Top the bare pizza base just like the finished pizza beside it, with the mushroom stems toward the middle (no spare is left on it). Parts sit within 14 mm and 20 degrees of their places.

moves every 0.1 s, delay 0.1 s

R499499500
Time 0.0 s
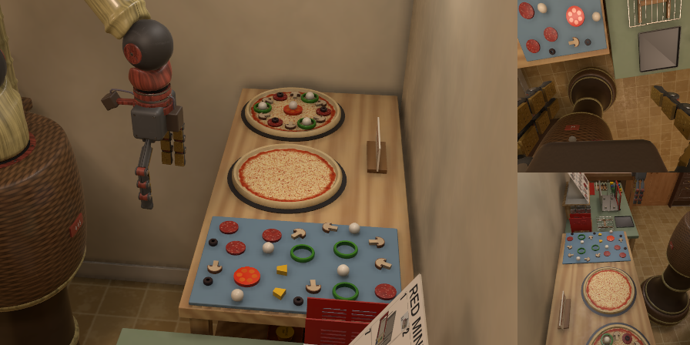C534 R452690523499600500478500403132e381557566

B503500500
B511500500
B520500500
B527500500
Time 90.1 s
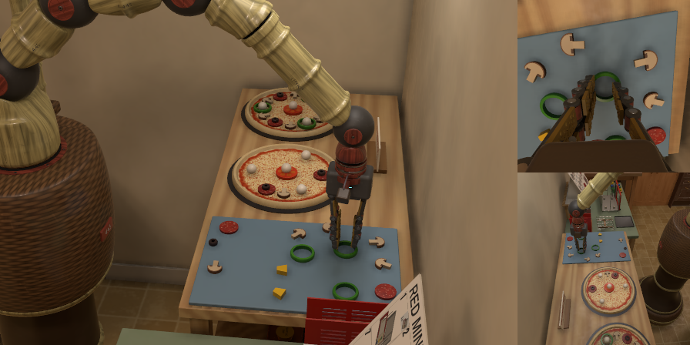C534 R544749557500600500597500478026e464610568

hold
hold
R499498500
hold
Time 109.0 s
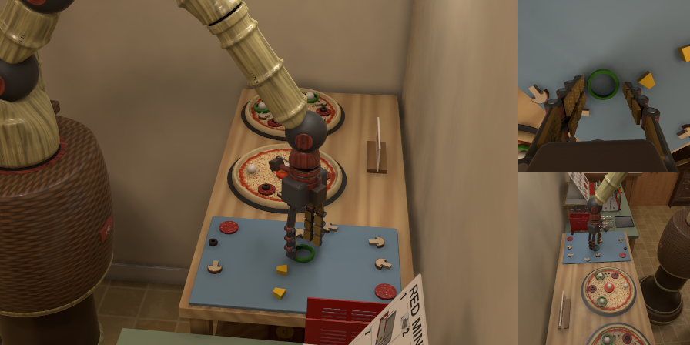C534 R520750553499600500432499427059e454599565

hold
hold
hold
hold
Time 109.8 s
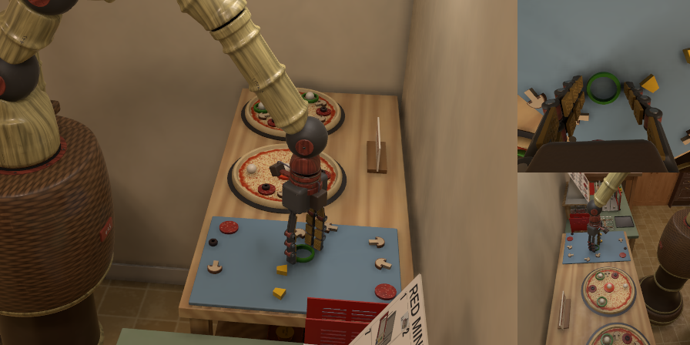C534 R520752553499600500432499427063e455601565

hold
hold
hold
R499497499
R499489499
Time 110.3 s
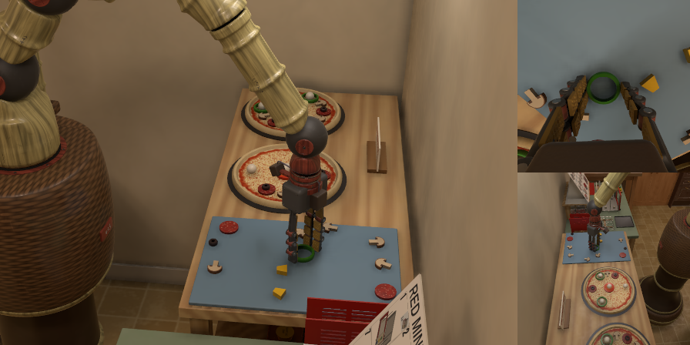C534 R520752553499600500432499427052e455601565

R498479501
R495470511
R490468523500499500500
R486476536500497500500
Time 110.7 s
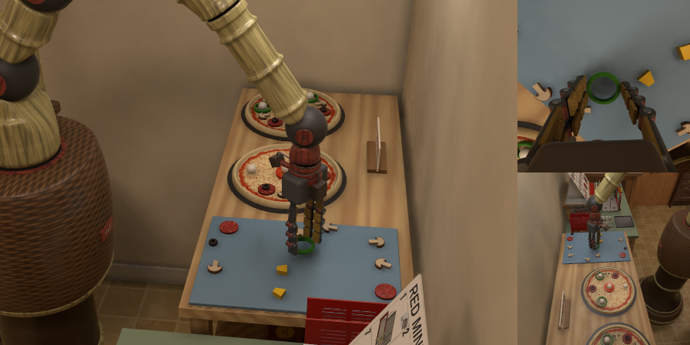C534 R520745555500600500432500427052e452596566

R483487543501497500500
R482495547501497500500
R482498547501497501500
R482499548500497501500
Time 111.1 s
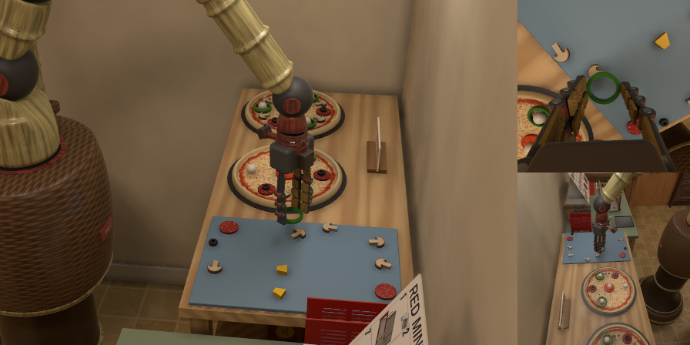C534 R514739572500600500435500424052e446588576

R482499548500498500500
R481498548501497500500
R480498547501497500500
R482498547501497500500
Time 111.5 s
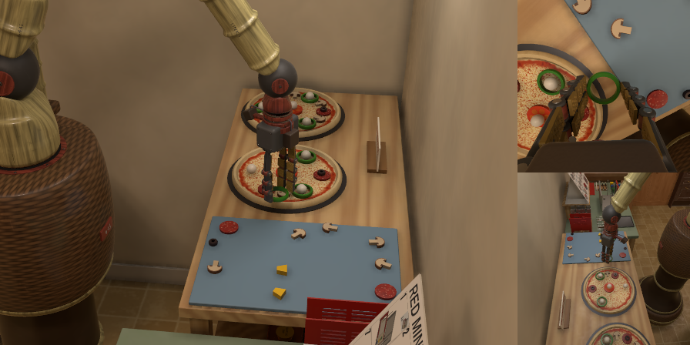C534 R506739593500600499438499422052e442586587

R482499548501497500500
R482499548501497500500
R482499547501497500500
R482501546501497501500
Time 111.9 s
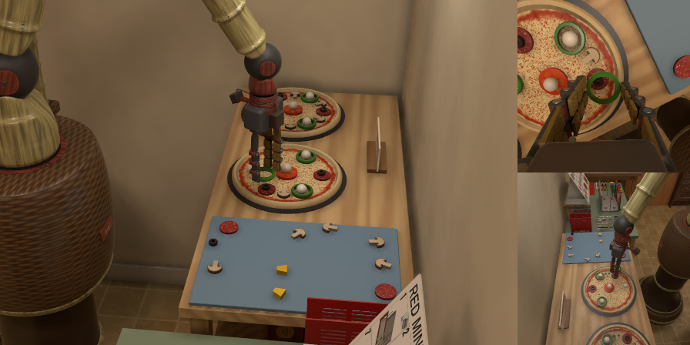C534 R499739613500600499441499419052e438585598

R483504543
R487509533501498500500
R492512521501498500500
R495508509
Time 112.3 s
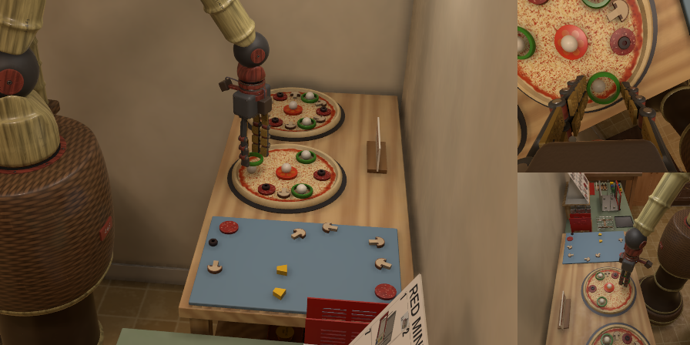C534 R493741631500600499444499417052e436586608

R498502501501499500500
hold
R499498499501500500500
R499498500
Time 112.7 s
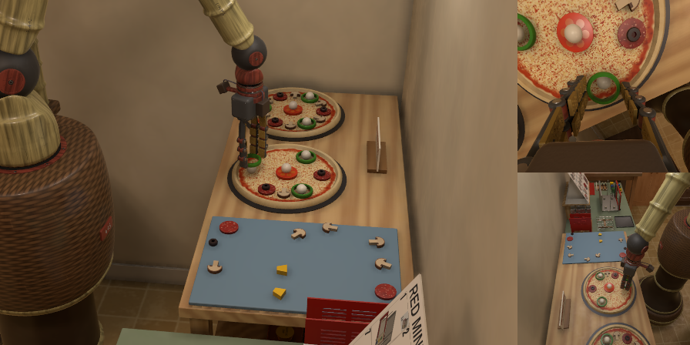C534 R492744633500600499446499416052e437588610

hold
R499499499
R499504499
R499509499
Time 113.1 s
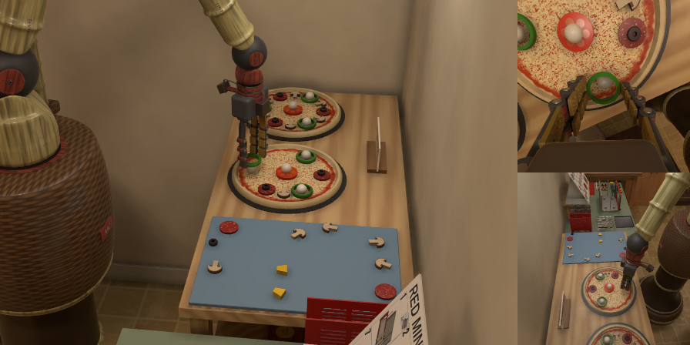C534 R492744633499600500446500416052e437588609

R499513500
R500513500
R499510499
R499505499
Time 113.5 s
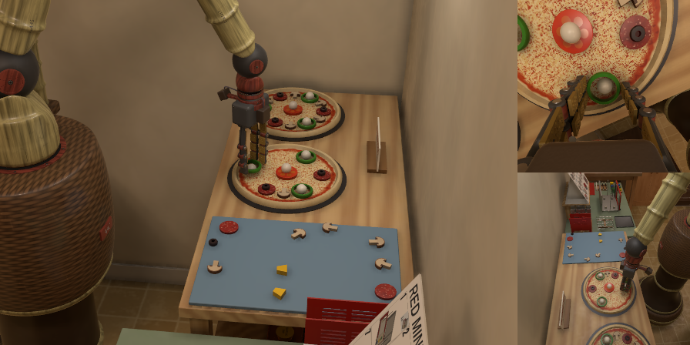C534 R492750634499600500445500416052e440592611

R498502499
hold
hold
R499498499500500500507
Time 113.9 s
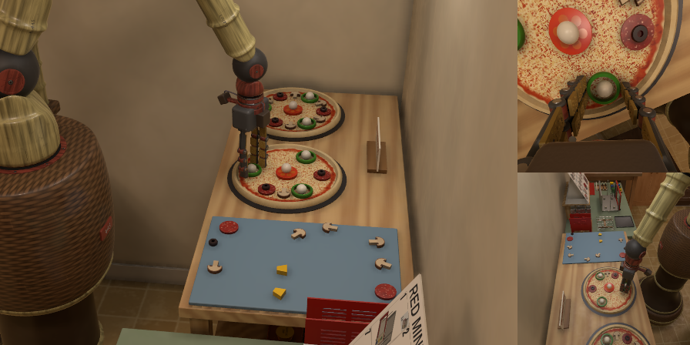C534 R492752633499600500445500416052e441593611

hold
hold
hold
hold
hold
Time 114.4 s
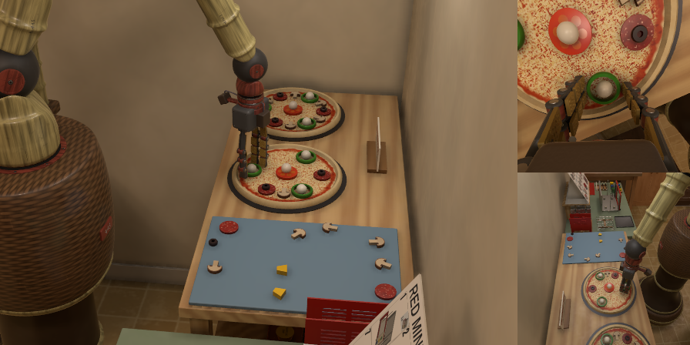C534 R492752633499600500445500416059e441593611

R499496500
R499487500
R498476497
R495470483500503499500
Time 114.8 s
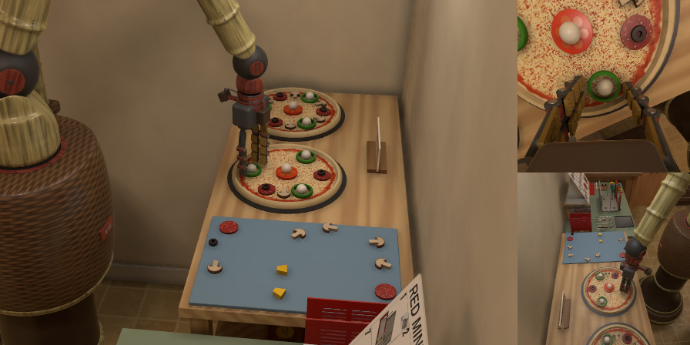C534 R492750634499600500445500416059e440592611

R491471466500507500500
R488480452500510500500
R488490445500512500500
R487497443500513501500
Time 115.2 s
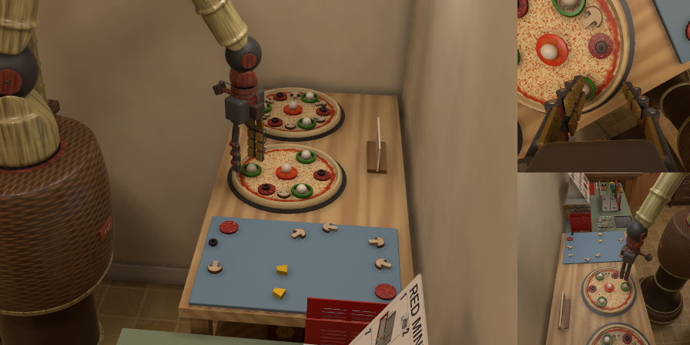C534 R488739618500600501437501422059e434582602

R487499443499514501500
R486500443499514500500
R486501443499513500500
R487507445499513500500
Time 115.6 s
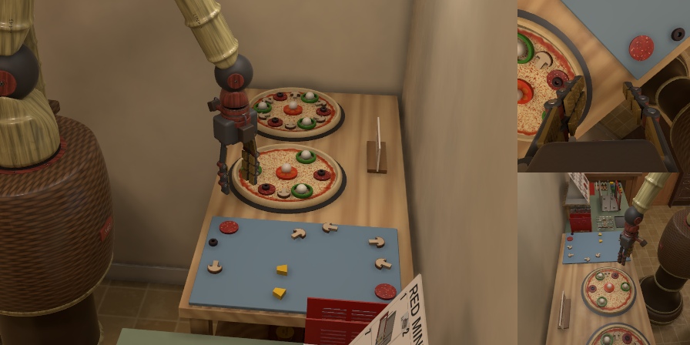C534 R483739595500600501423501437059e431579589

R488515450499513500500
R492522466499512500500
R495523482499510500500
R497515494499506500500
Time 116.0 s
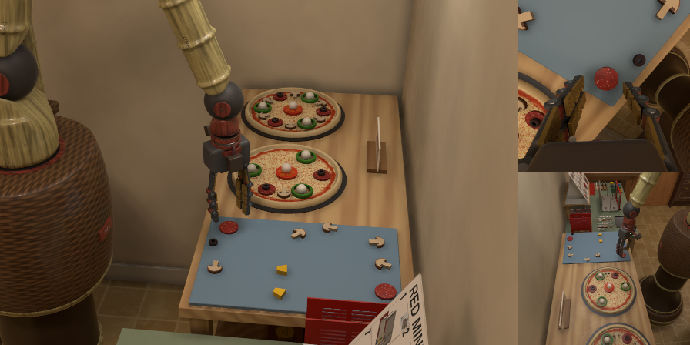C534 R480746577500600501413501451059e433581578

R499504498499502500500
hold
R498499499
hold
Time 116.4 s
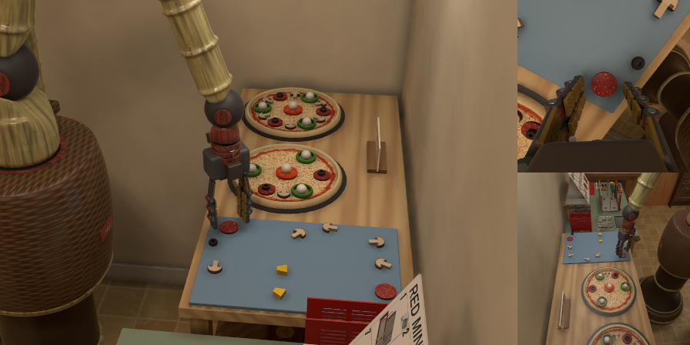C534 R480749577500600500411500455059e436584578

R499499499
hold
R499499499
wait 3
R499505500500500500494
R498511500
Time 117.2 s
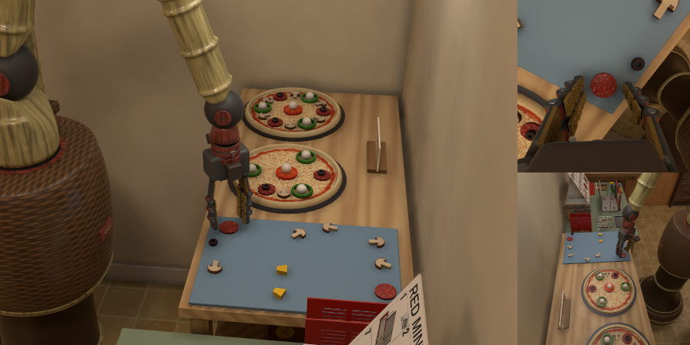C534 R479749576500600500411500454059e436584578

R498509500
hold
hold
hold
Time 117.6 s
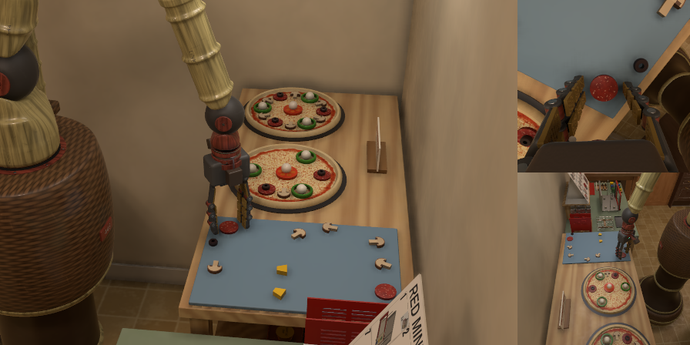C534 R479753577499600500411500454058e438587578

hold
hold
R499499499500500500489
hold
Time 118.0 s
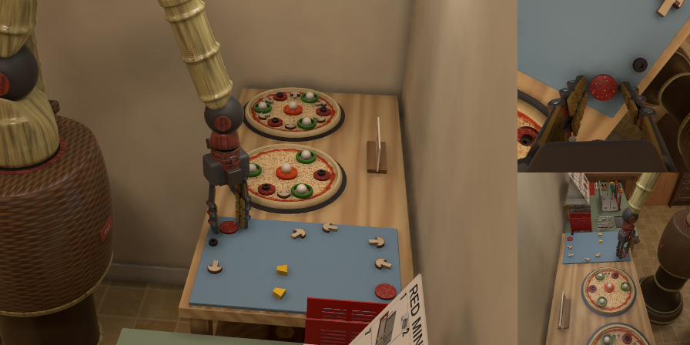C534 R479752577500600500411500454053e438587578

hold
hold
R499497499
R499489499
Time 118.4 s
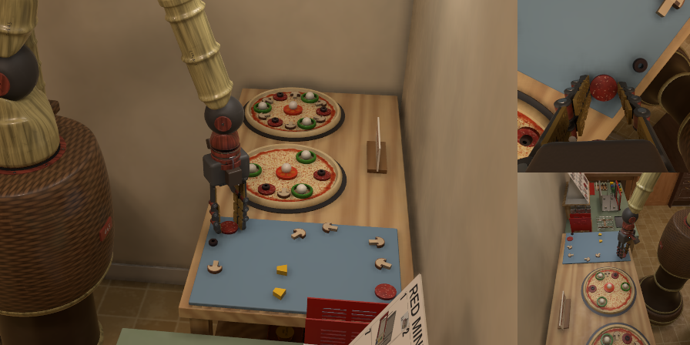C534 R479753577500600500411500454042e438587578

R500479502500501500500
R503470512500503500500
R507468525500506500500
R513476539500510500500
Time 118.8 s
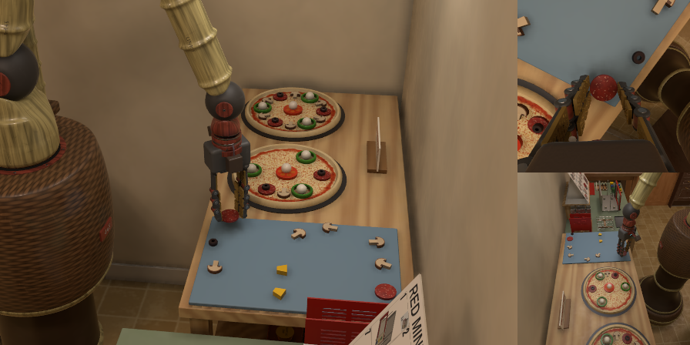C534 R480744580500600500410500457042e434582579

R516487547501512500500
R518495551501513500500
R517498551501513500500
R517498551501513500500
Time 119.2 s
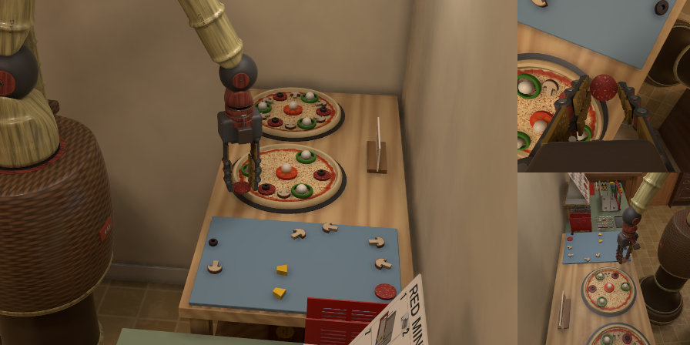C534 R488739600500600499404499474042e433580589

R517498552501513500500
R516498552501513500500
R517499552502513499500
R517499551502513499500
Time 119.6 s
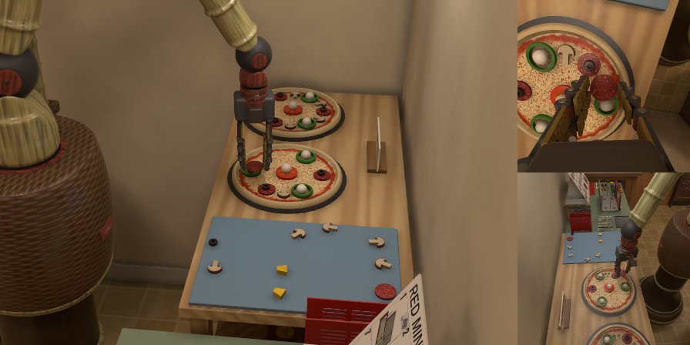C534 R495739622499600499400499492042e436584601

R517500550501512500500
R517503550501512500500
R515508546501513500500
R511513534501512499500
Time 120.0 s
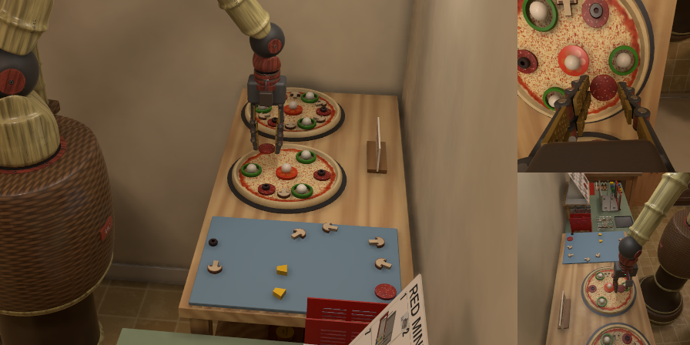C534 R502740641499600499400499508042e440590613

R506515519501510499500
R501510507
hold
hold
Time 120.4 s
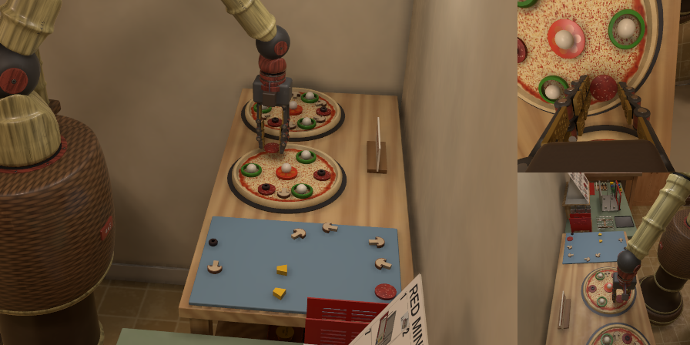C534 R506746651500600499403500522042e444597619

hold
hold
R499507499
R499514499
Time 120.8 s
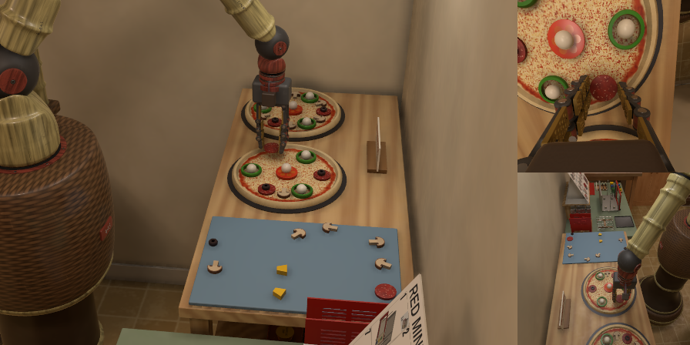C534 R505746651500600500402500522042e444597619

R499515499
R500508499
R499503499
Re506501503
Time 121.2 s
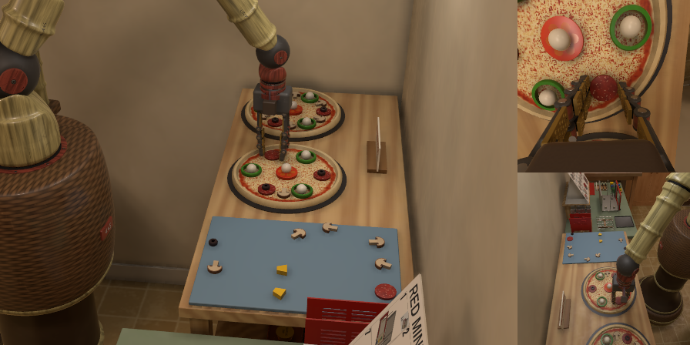C534 R506752651500600500402500522042e446600620

hold
hold
R498498499500501500507
hold
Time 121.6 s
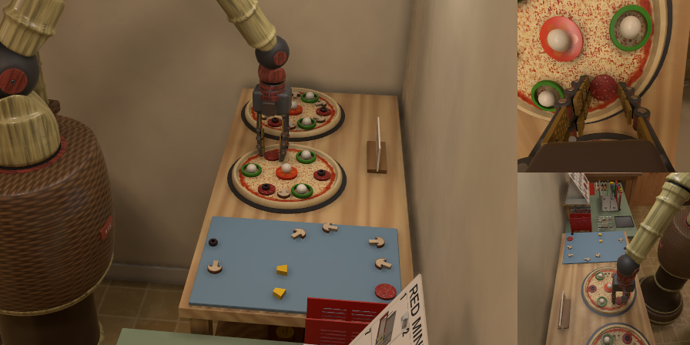C534 R506752651500600500402500522042e446600620

hold
R499498500
hold
hold
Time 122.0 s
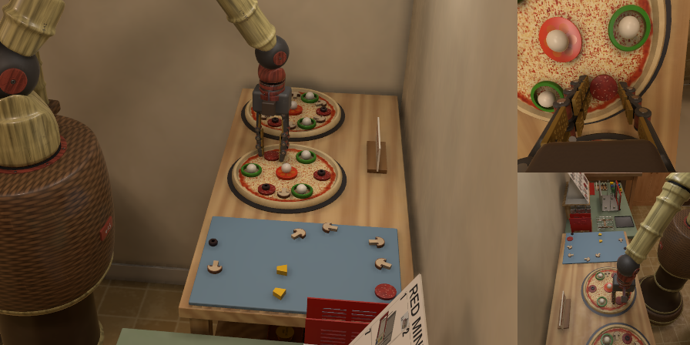C534 R505752651500600500403500523047e446600620

R499496499
R499486499
R498475496
R494469484500504500500
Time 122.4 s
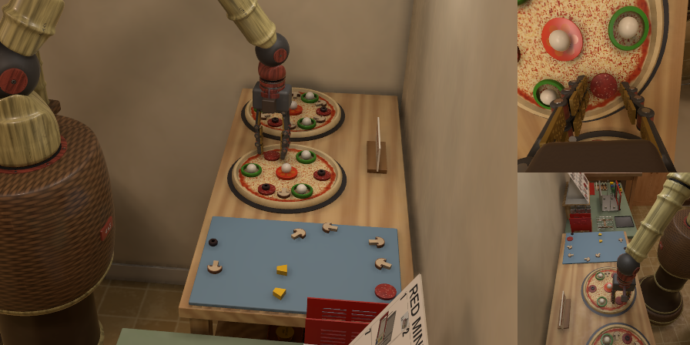C534 R506749651500600500403500523049e446599620

R490471469500510500500
R486480456500515500500
R484490450500518500500
R484497447500519501500
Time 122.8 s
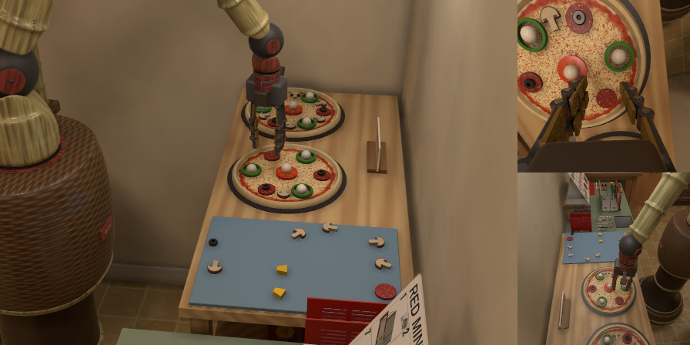C534 R501739637500600500408500538049e440589612

R484499446500519501500
R483499446500519500500
R483498446499519500500
R482498446499519500500
